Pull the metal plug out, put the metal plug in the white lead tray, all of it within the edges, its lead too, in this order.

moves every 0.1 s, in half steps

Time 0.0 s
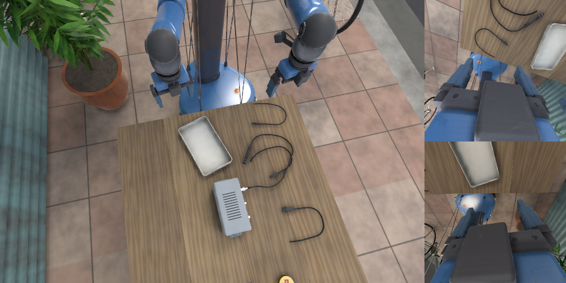C571 R476664340500600500409500460094e473629416 L564657347500600500409500460094e568616425

R500500500500500500460
R509500483496508500460 L510496497498498498500
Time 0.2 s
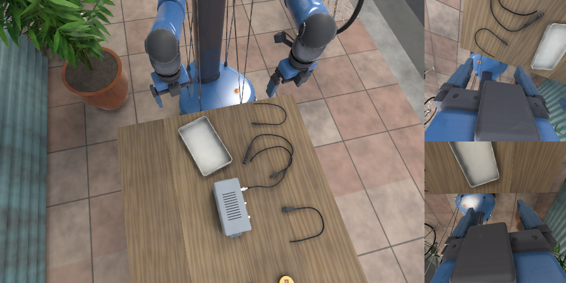C571 R476664340500600500408500460094e473629416 L564657347500600500409500459094e568616425

R520500456490522499460 L526488494496494494500
R535498437488534499500 L535486491495492492500
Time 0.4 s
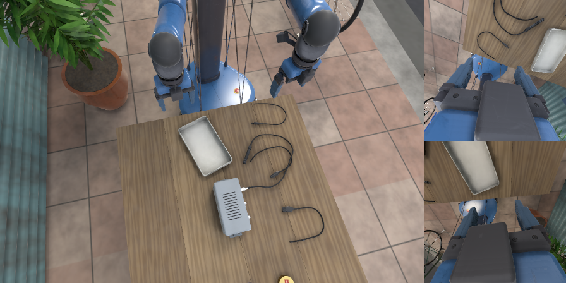C571 R479664334500600496404499470077e474628414 L567655347503600498410502457094e569616425

R546498426486542499460 L539486489495492492500
R554496425488548497462 L539486489495492492500
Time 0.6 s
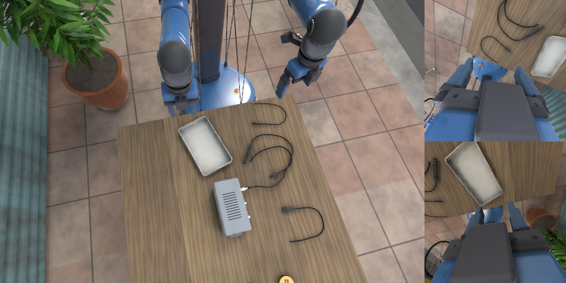C571 R484664325499600491401498487048e475627409 L572653345506600496411503454094e570615425

R556494433492552497500 L537486491495492492500
R557492441496552496500 L538484493495492492500
